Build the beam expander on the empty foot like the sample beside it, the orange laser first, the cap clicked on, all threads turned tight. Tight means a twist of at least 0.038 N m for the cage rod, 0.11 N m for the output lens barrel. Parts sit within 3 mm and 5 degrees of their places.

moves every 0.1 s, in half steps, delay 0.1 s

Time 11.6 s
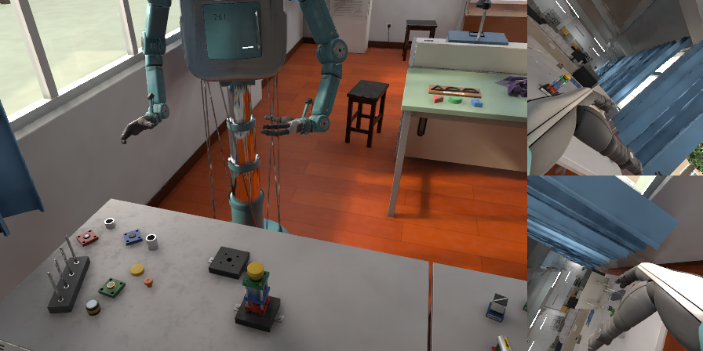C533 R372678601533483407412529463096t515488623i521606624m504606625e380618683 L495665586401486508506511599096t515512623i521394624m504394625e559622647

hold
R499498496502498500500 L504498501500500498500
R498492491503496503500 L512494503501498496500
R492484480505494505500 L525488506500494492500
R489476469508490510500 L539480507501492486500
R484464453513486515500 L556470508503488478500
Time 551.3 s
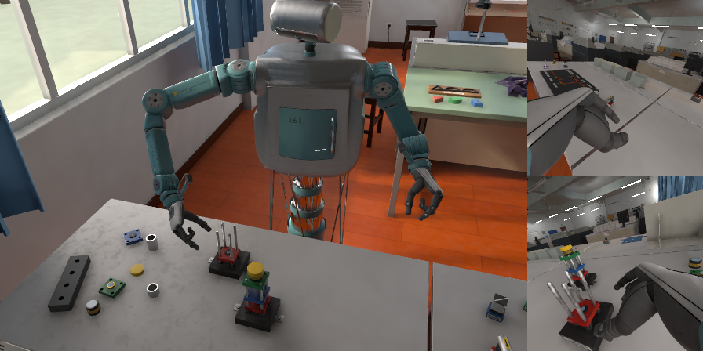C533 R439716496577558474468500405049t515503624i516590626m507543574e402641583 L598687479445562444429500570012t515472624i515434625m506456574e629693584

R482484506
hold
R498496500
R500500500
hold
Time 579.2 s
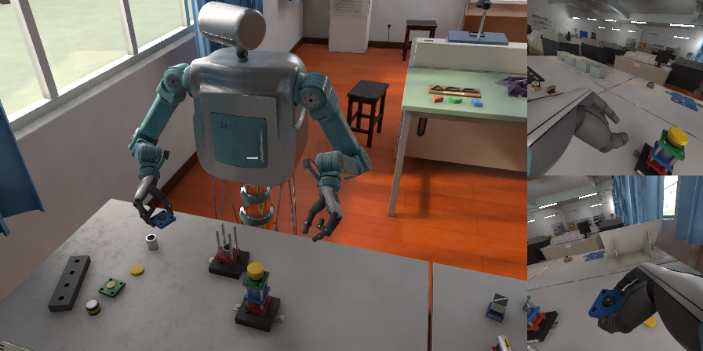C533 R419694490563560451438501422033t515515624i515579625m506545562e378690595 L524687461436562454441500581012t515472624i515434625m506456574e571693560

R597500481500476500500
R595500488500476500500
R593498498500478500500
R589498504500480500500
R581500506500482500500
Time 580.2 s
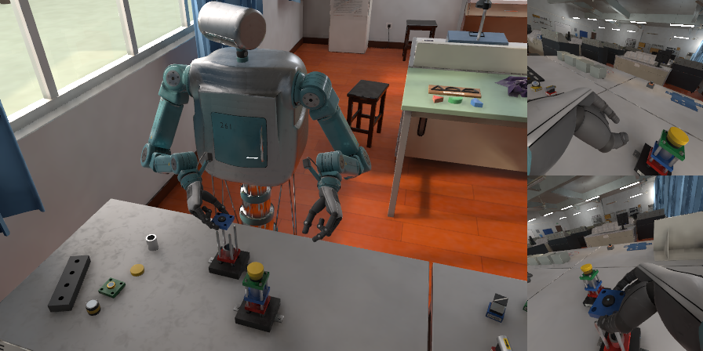C533 R461696489575560473466500406033t515515624i515579625m506545562e392694580 L524687461436562454441500581012t515472624i515434625m506456574e571693560

R502510500
hold
hold
R498500500
hold
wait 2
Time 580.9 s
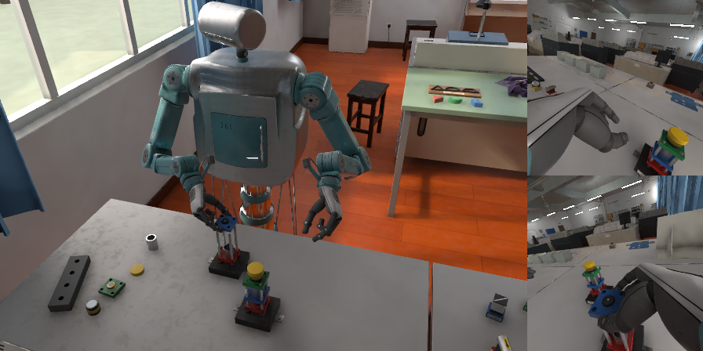C533 R461697489575560474467500406033t515515624i515579625m506545562e392694581 L524687461436562454441500581012t515472624i515434625m506456574e571693560

R500504500
R500508500
R500512500498498500500
R498512500
R498512500
R500510500
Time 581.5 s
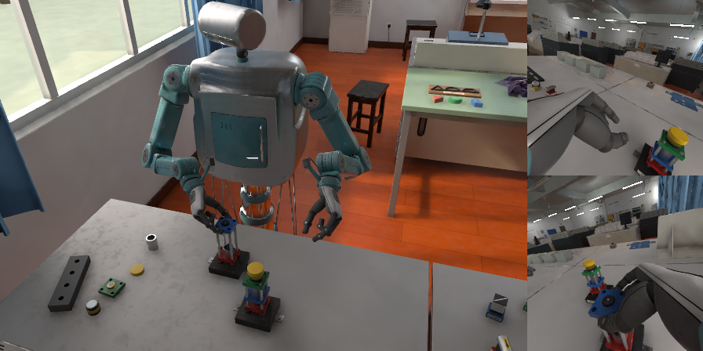C533 R461700489576560474468500405033t515515624i515579625m506545562e392694582 L524687461436562454441500581012t515472624i515434625m506456574e571693560

R500510500
R500508500
hold
R500502500
hold
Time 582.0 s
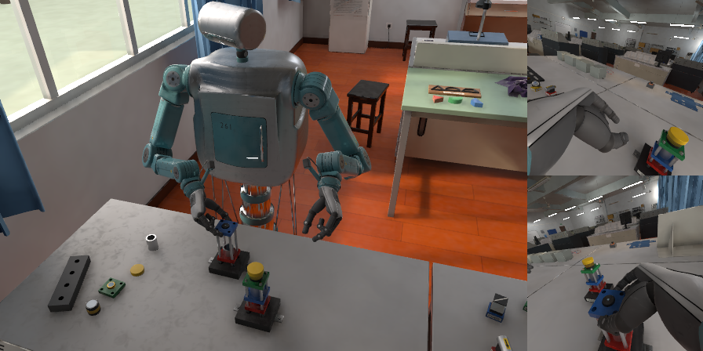C533 R461702489576560474468500405033t515515624i515579625m506545562e392695582 L524687461436562454441500581012t515472624i515434625m506456574e571693560

hold
hold
R500506500
R500514500
R500526500
R500536500
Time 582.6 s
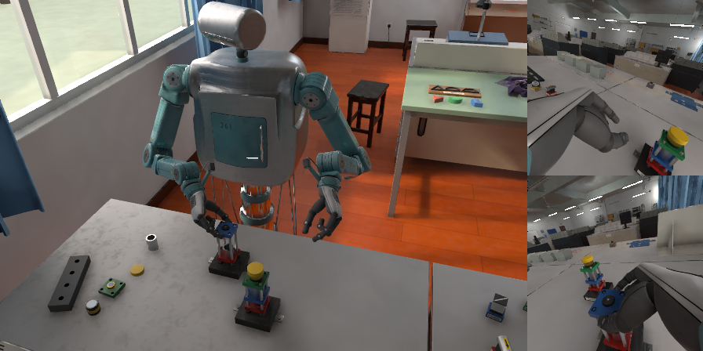C533 R461705489576560474468500405033t515515624i515579625m506545562e392695583 L524687461436562454441500581012t515472624i515434625m506456574e571693560

R500548500
R500554502
R500546502
R500530500
R500520500
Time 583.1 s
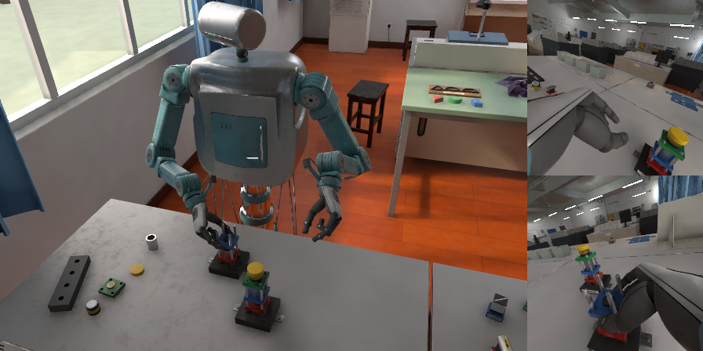C533 R461717489576560474468500405033t515515624i515579625m506545562e394697586 L524687461436562454441500581012t515472624i515434625m506456574e571693560

R500514500
R500512500
R500510500
R500506500
R500504500
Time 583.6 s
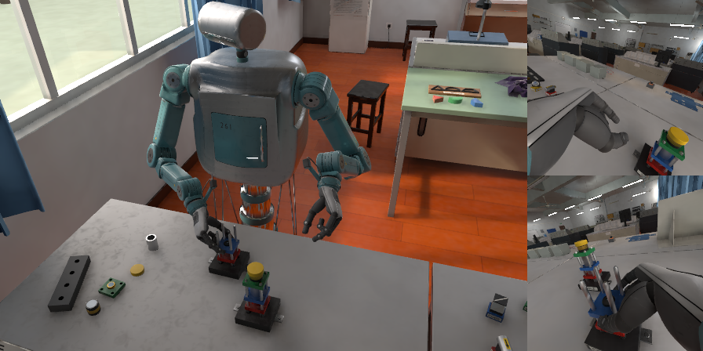C533 R461720489576560474468500405033t515515624i515579625m506545562e395697587 L524687461436562454441500581012t515472624i515434625m506456574e571693560

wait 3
Rt501512499i501488499
Rt500501500i500499500
Rt500499500i500501500
Rt500499500i500502500
Rt500498500i500502500
Rt500498500i500502500
Rt500491500i500508500m500499504
Rt500491500i500508500m500499506
